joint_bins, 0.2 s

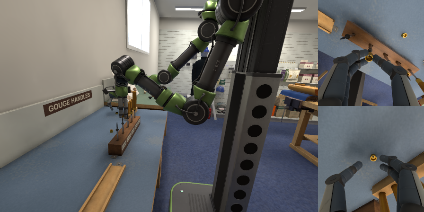R joints 12 36 54 37 -72 112, 708 -287 831, 0 0 -100, -64 -76 0, 40, tips 0 -29 145, 12 28 146, -12 28 146. L joints -6 9 114 31 -98 135, 511 123 939, -2 3 -100, 46 -89 -4, 8, tips 0 11 145, 12 -14 147, -12 -13 147. Torso joints 634. Base. Camera 272 802 1185, 8 -96 -28, -99 -10 4

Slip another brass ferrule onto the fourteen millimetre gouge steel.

128 128 128 128 128 128 80 128 128 128 128 128 128 128 128 128 128 127 126 128 130 127 0 128 128 128 128 128 128 128 128 128 128 128 128 128
